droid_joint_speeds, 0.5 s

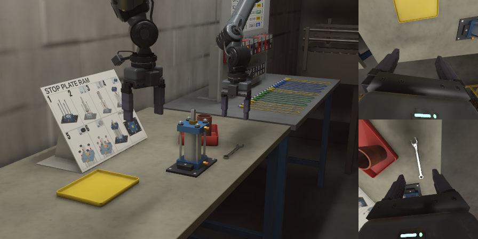R joints 59 42 -121 113 -45 -40 61, 230 -201 142, 1 0 -100, -100 0 -1, 71. L joints 81 63 -121 122 -57 -24 -56, 303 309 255, 0 0 -100, -32 -95 0, 94. Torso joints 713. Base. Camera -311 1336 564, 43 -86 -26, -89 -45 1

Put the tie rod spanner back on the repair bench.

[0.01, 0.00, 0.00, 0.01, -0.01, 0.00, 0.01, 0.00, 0.00, 0.00, 0.00, 0.00, 0.00, 0.00, 0.00, 0.00, 0.000, 0.000, 0.000, 0.000]
